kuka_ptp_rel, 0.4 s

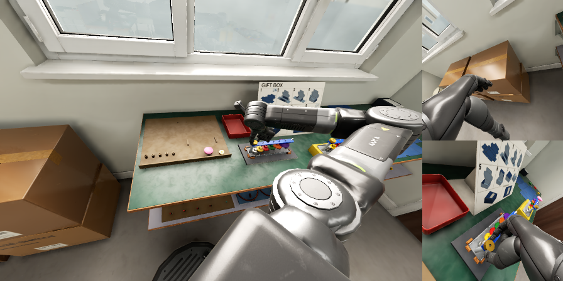R joints 80 106 -86 128 55 -98 127, 252 -556 101, 0 -1 -100, -21 -98 1, 14, tips 15 26 124, 15 66 125, 7 45 63, -10 43 56, -22 42 51. L joints 111 66 -84 128 72 -83 63, 451 241 248, 0 0 -100, -100 0 0, 96, tips 15 12 123, 21 -106 124, 4 -106 125, -13 -107 122, -28 -104 102. Torso joints 196. Base. Head -46 41. Camera 122 -61 559, 42 -54 -73, -71 -70 10

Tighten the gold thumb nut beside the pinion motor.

R: PTP_REL {A1 -4.14, A2 16.91, A3 -2.64, A4 2.93, A5 -5.85, A6 41.51, A7 -44.17}
R: GRIP(16.0)
R: SET_thumb({thumb_x 0.1, thumb_y -1.1, thumb_z 0.0})
R: SET_index({index_x 0.1, index_y 1.4, index_z -0.2})
R: SET_middle({middle_x 0.0, middle_y -0.5, middle_z 5.3})
R: SET_ring({ring_x 0.3, ring_y -2.4, ring_z 3.8})
R: SET_little({little_x 0.6, little_y -3.0, little_z 3.0})
L: PTP_REL {A1 0.22, A2 -0.02, A3 0.15, A4 -0.01, A5 0.21, A6 -0.18, A7 -0.04}
SET_torso({t1 -1.2})
